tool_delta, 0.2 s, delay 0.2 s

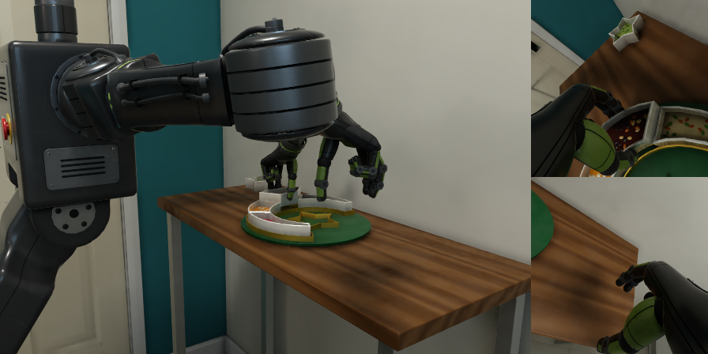R 135 188 775, -1 100 0, 92 1 39, 78, tips 15 0 125, 24 93 126, 7 93 126, -10 41 66, -21 39 60. L 45 300 1220, -1 100 0, 49 0 -87, 50, tips 16 -14 124, 24 -79 126, 6 -80 126, -10 -43 56, -22 -42 51. Base. Camera 360, 0 21 98, 100 0 0

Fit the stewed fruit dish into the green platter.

R500500500500500500499t500500500i500501500m500500500r500500500l500500501 L501500509500500500485t501474494i499513498m499515496r500500500l501501500 B500500500
